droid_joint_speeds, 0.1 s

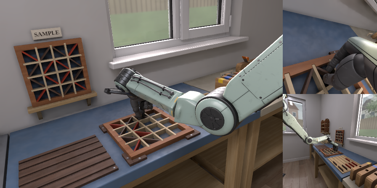R joints 23 33 67 -38 -84 68, 648 -374 19, 2 -8 -100, -4 -100 8, 0, tips 19 44 148, 22 68 150, 8 54 76, -13 52 67. Torso joints 622. Base. Camera 319 378 449, 36 -86 -37, -93 -36 -9

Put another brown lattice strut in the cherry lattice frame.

[0.00, 0.00, 0.00, 0.00, 0.00, 0.00, 1.00, -0.001, -0.015, 0.000, -0.010, 0.025, 0.002, 0.000, 0.000, 0.000, 0.000, 0.000, 0.000, 0.000, 0.000, 0.000, 0.00]
